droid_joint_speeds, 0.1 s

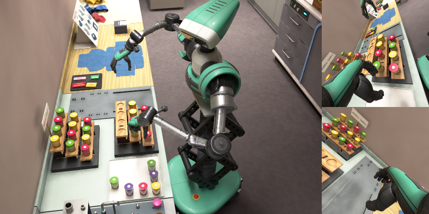R joints 90 86 -79 130 -112 70 -132, 439 -293 253, 0 0 -100, 100 -1 0, 69, tips 15 4 124, 21 89 126, 4 89 125, -13 89 122, -28 89 109. L joints 30 59 -22 118 86 -76 -28, 419 193 179, 0 -1 -100, -40 92 0, 51, tips 15 -13 125, 24 -79 125, 7 -79 125, -10 -40 66, -22 -40 58. Torso joints 298. Base. Camera 564 1362 1297, -16 -76 -63, -97 23 -2

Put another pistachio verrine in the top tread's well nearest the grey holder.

[0.00, 0.00, 0.00, 0.00, 0.00, 0.00, 0.00, 0.28, 0.000, 0.000, 0.000, 0.000, 0.000, 0.000, 0.000, 0.000, 0.000, 0.000, 0.000, 0.000, 0.000, 0.000, 0.000, -0.92, 0.56, 0.55, -0.06, 0.45, 0.45, -0.66, 0.47, 0.000, 0.000, 0.000, 0.000, 0.000, 0.000, 0.000, 0.000, 0.000, 0.000, 0.000, 0.000, -0.003, 0.001, 0.014, 0.000, 0.000, 0.000, 0.00]
